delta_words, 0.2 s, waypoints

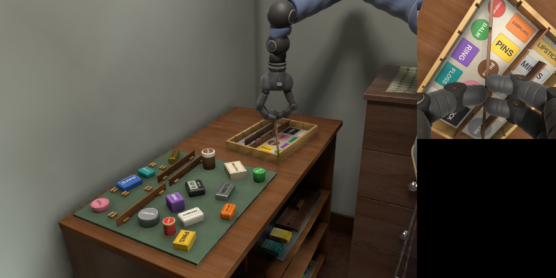R 210 491 1262, -2 100 2, -99 -2 12, 0, tips 0 -11 159, 15 9 160, -15 9 160. Camera 597, -3 40 91, 100 7 0

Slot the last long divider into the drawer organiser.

R right 52 down 3 away 36 cw 20 tipright 1t500509494i500494496m500494496
